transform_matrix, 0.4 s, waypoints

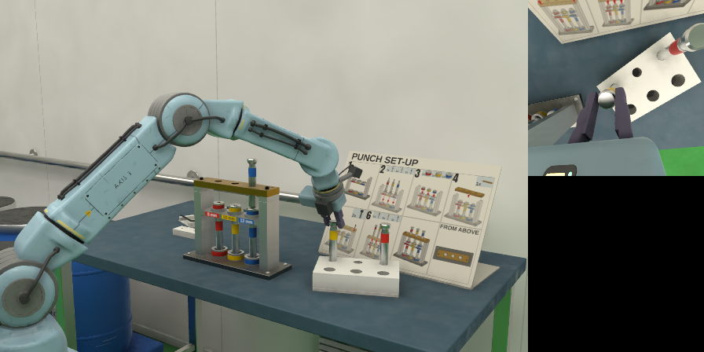R 710 -267 140, 50 0 -87, -3 -100 -1, 24. Base. Camera -463 -901 497, 80 58 -18, 59 -81 0
matrix: 0.868 -0.029 0.495 0.710 -0.031 -1.000 -0.004 -0.267 0.495 -0.012 -0.869 0.140; gripper: 0.024
base: 0.000 0.000 0.000

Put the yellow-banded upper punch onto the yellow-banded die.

matrix: 0.870 -0.002 0.493 0.701 -0.008 -1.000 0.010 -0.261 0.493 -0.012 -0.870 0.219; gripper: 0.000
